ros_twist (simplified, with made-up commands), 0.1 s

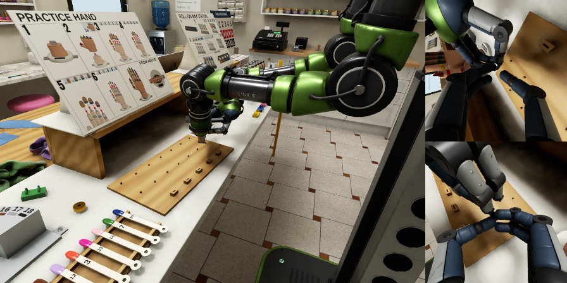R 489 17 61, 47 62 -63, 83 -55 8, 0, tips 0 -8 128, 12 6 130, -12 4 129. L 487 43 87, 27 -77 -58, -20 54 -82, 11, tips 0 15 146, 12 -14 146, -12 -14 146. Base. Camera 171 727 433, 34 -82 -46, -92 -40 4

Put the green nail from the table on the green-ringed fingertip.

right_twist: {linear: {x: 0.000, y: 0.000, z: 0.000}, angular: {x: 0.00, y: 0.00, z: 0.00}}
right_gripper: {position: 0.000}
right_thumb: {thumb_x: 0.000, thumb_y: 0.000, thumb_z: 0.000}
right_index: {index_x: 0.000, index_y: 0.000, index_z: 0.000}
right_middle: {middle_x: 0.000, middle_y: 0.000, middle_z: 0.000}
left_twist: {linear: {x: 0.010, y: -0.012, z: -0.022}, angular: {x: 0.00, y: 0.00, z: 0.00}}
left_gripper: {position: 0.012}
left_thumb: {thumb_x: 0.000, thumb_y: 0.000, thumb_z: 0.000}
left_index: {index_x: 0.000, index_y: 0.000, index_z: 0.000}
left_middle: {middle_x: 0.000, middle_y: 0.000, middle_z: 0.000}
cmd_vel: {linear: {x: 0.000, y: 0.000}, angular: {z: 0.00}}
